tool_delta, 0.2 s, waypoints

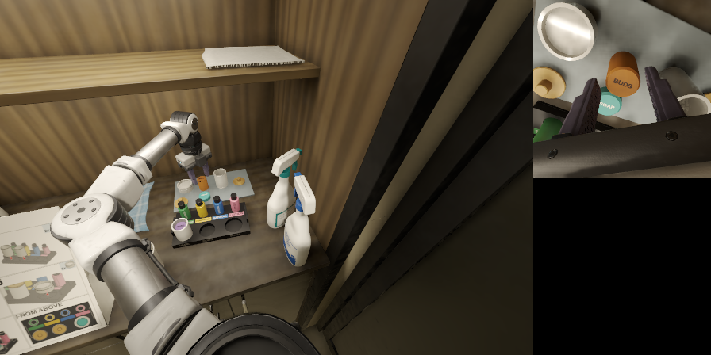R -253 499 561, -1 100 0, 61 0 79, 48. Base. Camera 648, 0 67 74, 100 0 0

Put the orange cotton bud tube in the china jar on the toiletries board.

R500500504
